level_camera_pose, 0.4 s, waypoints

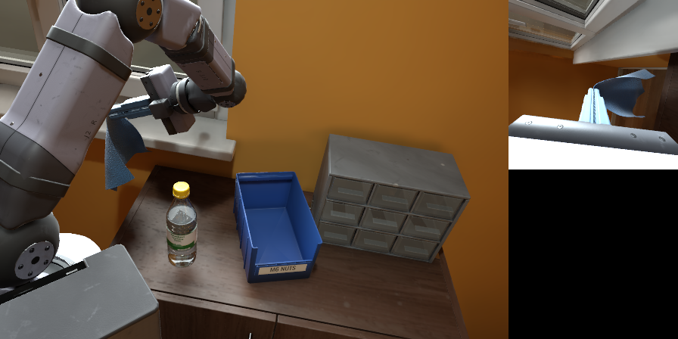R -250 465 740, -86 43 26, 42 90 -10, 1. Camera 738, 6 62 78, 99 -10 0
R438616435414543526542590490001

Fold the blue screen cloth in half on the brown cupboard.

R425632438428565525562576481000
